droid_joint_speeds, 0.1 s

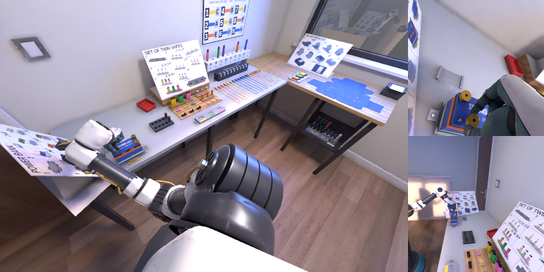R joints 27 1 98 -25 -93 36, 528 -313 113, 0 -2 -100, 71 -70 1, 8, tips 15 30 124, 15 61 126, 7 45 64, -10 43 58, -22 41 52. Torso joints 348. Base. Head -69 47. Camera 38 -78 647, 22 -63 -74, -93 -36 3

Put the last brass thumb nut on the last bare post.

[0.02, -0.09, -0.07, -0.15, 0.08, -0.01, 1.00, 0.000, 0.000, 0.000, 0.000, 0.000, 0.000, 0.000, 0.000, 0.000, 0.000, 0.000, 0.000, 0.000, 0.000, 0.000, 0.000, 0.000, 0.000, 0.00, 0.00, 0.00]
